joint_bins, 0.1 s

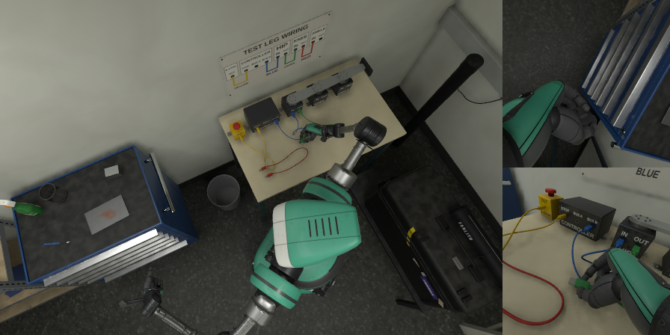R joints 14 120 -77 108 -119 -38 -115, 292 -513 22, 24 44 -87, 96 -26 13, 3, tips 16 33 124, 16 59 125, 7 44 69, -10 40 61, -21 40 55. L joints 12 73 11 96 83 -80 125, 519 457 194, 64 -63 -45, 6 -54 84, 13, tips 15 -27 124, 15 -67 125, 6 -43 74, -10 -40 66, -22 -39 60. Torso joints 274. Base. Camera 75 167 1620, 22 -23 -95, -84 -54 -6

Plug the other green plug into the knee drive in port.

132 140 131 136 138 138 134 0 129 124 130 128 131 130 128 128 127 128 128 128 128 128 128 128 128 128 128 128 128 128 34 128 128 128 128 128 128 128 128 128 128 128 128 128 128 128 128 128 128 128
